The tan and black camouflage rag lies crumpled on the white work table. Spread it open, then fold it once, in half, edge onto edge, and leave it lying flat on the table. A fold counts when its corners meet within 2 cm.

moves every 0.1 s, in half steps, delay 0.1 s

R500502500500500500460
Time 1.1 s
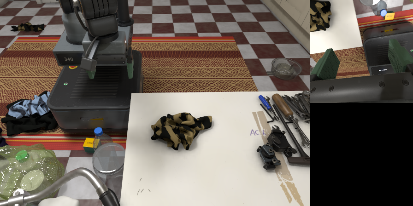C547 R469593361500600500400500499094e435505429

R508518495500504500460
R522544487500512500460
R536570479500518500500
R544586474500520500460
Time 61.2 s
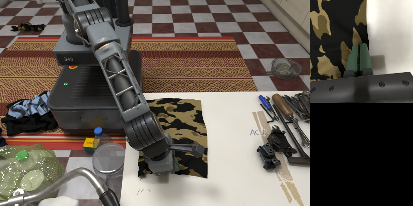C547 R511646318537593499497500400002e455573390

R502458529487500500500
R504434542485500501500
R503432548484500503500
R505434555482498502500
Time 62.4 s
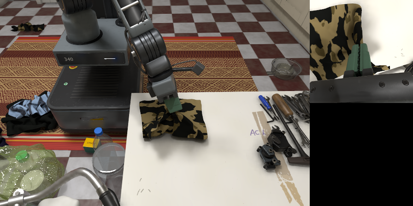C547 R513617352537588471499470405002e454519417

R505552568487498500500
R507556560492498499500
R505552555494498500500
R504548553494498500500
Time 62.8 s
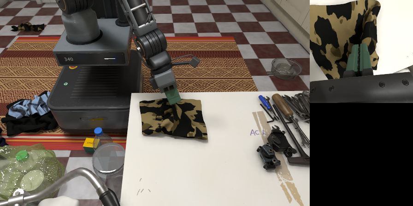C547 R514626366538585464500461408002e458518422

R503550555496500500500
R504552557
R503548555
R503542548
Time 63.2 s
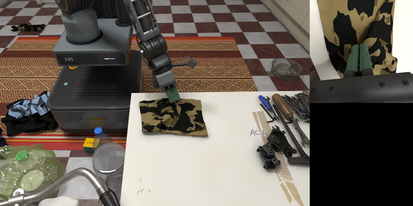C547 R515636378537584461500458409002e464521424

R503534537
R502522524
R500512511
hold
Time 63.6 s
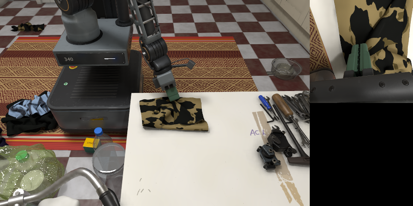C547 R516643386538584461500458409002e468524426

R500502500
hold
R500502504
R500506513
R499506515
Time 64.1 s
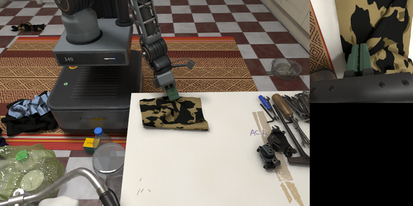C547 R516643387538584461500458409002e469524426

hold
R501502503
hold
R500502500
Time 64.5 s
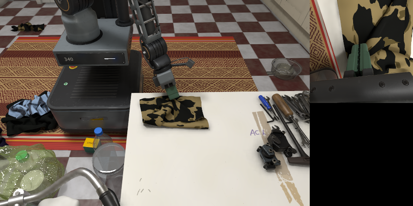C547 R516644389537584461500458409002e469524427

hold
R500502500500500500526
R500502500
hold
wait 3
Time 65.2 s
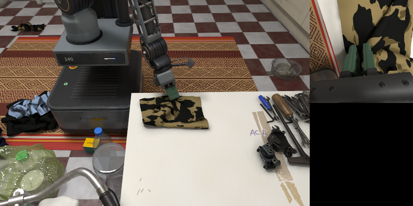C547 R516644389537584461500458409016e469524427

hold
hold
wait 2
R496482509508502501500
R494458517517502500500
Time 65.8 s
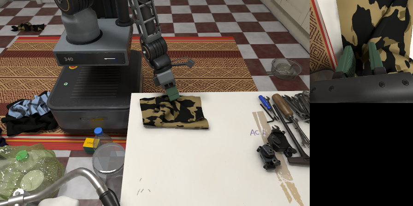C547 R516643389538584461500458409028e469524427

R493442514522504500500
R494446504525508503500
R496458475526514505500
R496474447526520510500
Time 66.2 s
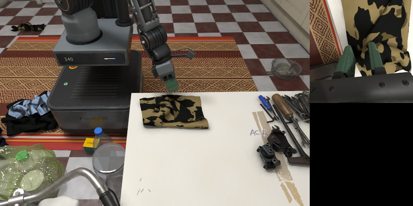C547 R515633391536589472497471404028e461516430

R496490430527522514500
R498496425528522517500
R497496418525524520500
R497496418521524523500
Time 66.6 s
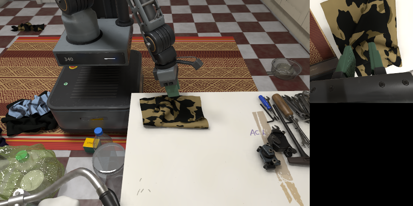C547 R514629378524596487484490402028e460519423

R496498424519524529500
R495498438516522532500
R496498464509514521500
R500502489504504508500
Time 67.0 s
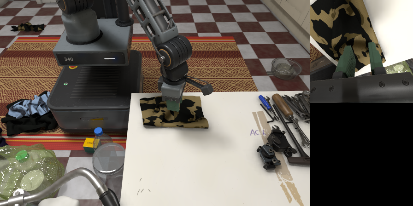C547 R514628363503600498468500405028e464530413

R500502500
hold
R499502502500504500500
R496512511500526500500
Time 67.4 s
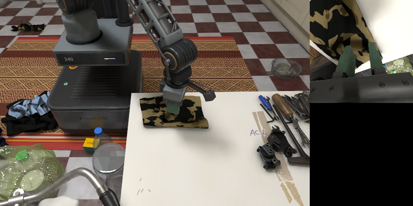C547 R513628361500600500466500406028e465532412

R490520520500550500500
R490530522500560500500
R494540517500558500500
R502548507500538500500
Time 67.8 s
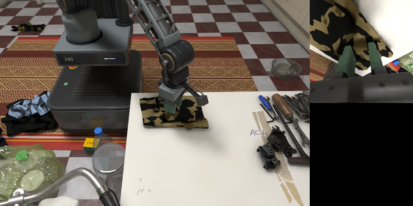C547 R512631364500600500440500420028e465531413

R508548495500516500500
R507530492
R501512496
hold
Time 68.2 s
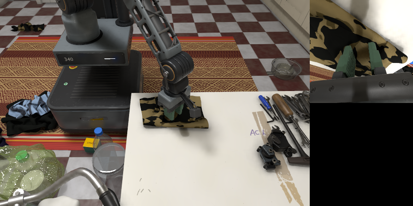C547 R513640364500600500427500432028e467536411

hold
R504506500500526500496
R506510500500554500500
R507512503500566500500
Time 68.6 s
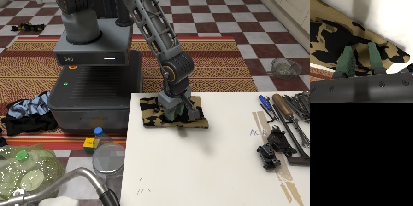C547 R513640364500600500419500441028e467537411

R507512503498566499500
R508518501500564500500
R508522501500560500500
R506528502500538500500
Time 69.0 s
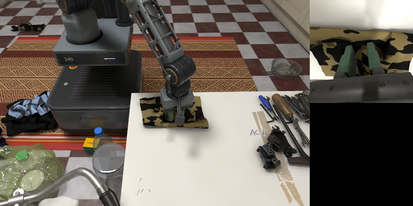C547 R515643365500600500401500485024e469539410

R502528501500516500500
R500520500
hold
hold
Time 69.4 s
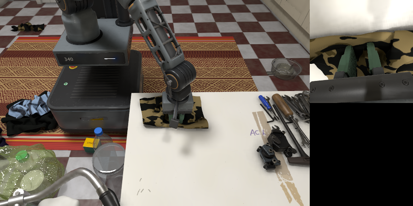C547 R515647365500600500400500498024e470542409

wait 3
R500504500500500500490
R502504501500500500490
R502504501500500500490
R502504501500500500490
R500504500500500500493
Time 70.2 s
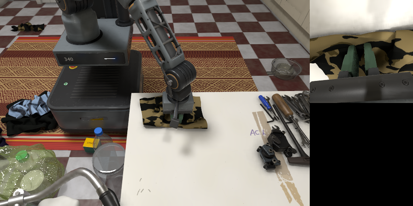C547 R516647365500600500400500498014e470542410

R500504500500500500493
R498504499500500500493
hold
R500504500
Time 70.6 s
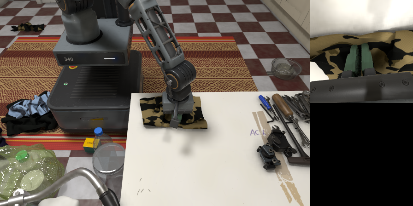C547 R516647365500600500400500498006e470542410

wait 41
R502504501
R508504501
R511504500
R510506502
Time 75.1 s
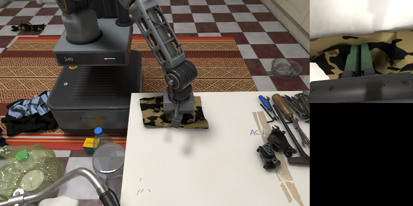C547 R517647365500600500400500498005e470543410

R506506500500500500495
hold
hold
R500504500
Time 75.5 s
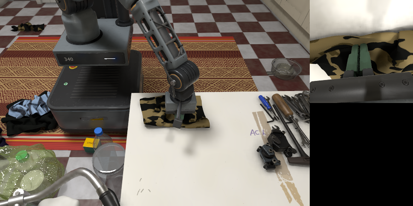C547 R518647365500600500400500498002e471543410

hold
hold
R507482505500486500500
R515460510500468500500
R524442515499452502500
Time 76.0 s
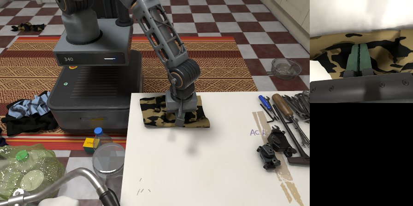C547 R519645365500600500400500491002e471543410

R529436519498442506500
R532438529496436509500
R530448533493436512500
R529456536491436514500
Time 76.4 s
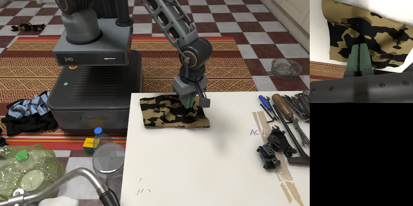C547 R525632370496600497414495450002e472537416

R529460536489434513500
R528476538487436512500
R530494539482436513500
R530516541479436511500
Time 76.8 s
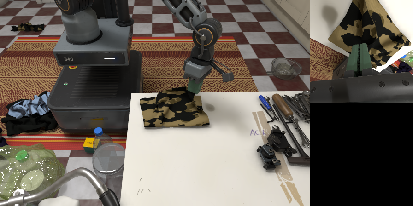C547 R531625378491598485447482417002e474532424

R527534542477438511500
R523550541476446506500
R521556536479456505500
R517558530482468502500
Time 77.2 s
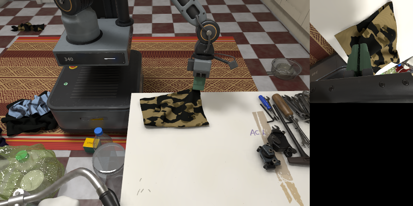C547 R537632387495594465487465407002e479532431

R511556523487478500500
R505548515494488500500
R501540509
R500524504
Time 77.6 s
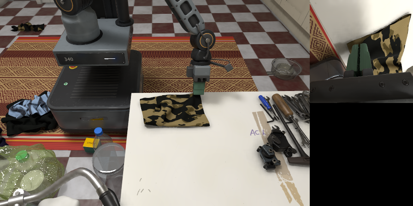C547 R539643391500591458501458409002e483537434

hold
hold
hold
R500502500500500500522
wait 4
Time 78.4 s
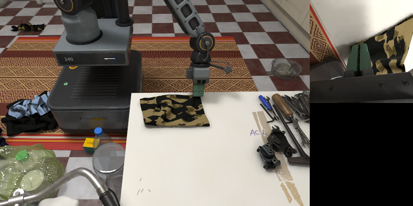C547 R539644392500591458500458409002e484538434

hold
hold
hold
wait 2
R498480510509504499500
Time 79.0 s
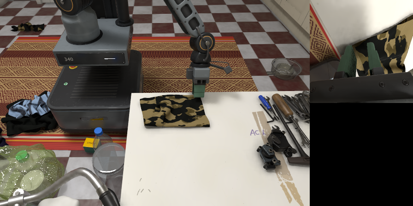C547 R539644392500591458500458409024e484538434

R495458519520510499500
R484448520527522497500
R471456515527534497500
R455468500523546496500
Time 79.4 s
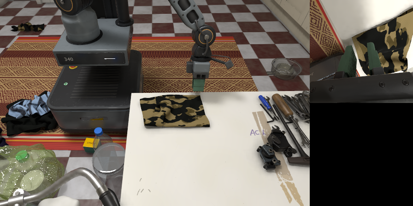C547 R537637395498595469492468405024e481533434

R442482489517554496500
R433490479512560496500
R432494477510562495500
R431498474508562495500
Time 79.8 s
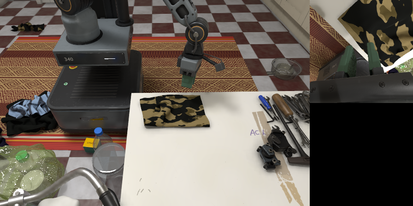C547 R526632393492598483456481412024e474527431

R430498476508562495500
R432498477507562494500
R434498475507562494500
R435498474505562493500
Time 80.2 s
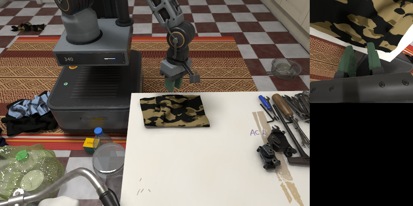C547 R511631388491599493421489440024e467522426

R433496473504560491500
R433496475504560491500
R436496476503558493500
R448498480500550494500
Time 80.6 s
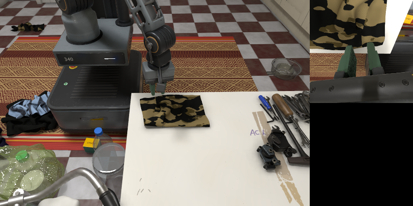C547 R497630382496600499402496480024e458518423

R463500486500536496500
R480502490499518497500
R493502495501506498500
hold
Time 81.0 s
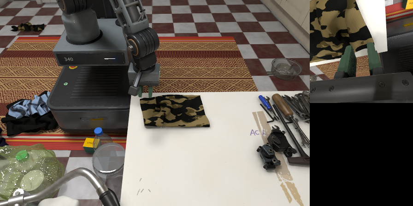C547 R489629379500600500400500508024e453516421

hold
R505528504499504502500
R509554505499508502500
R511564506500510500500
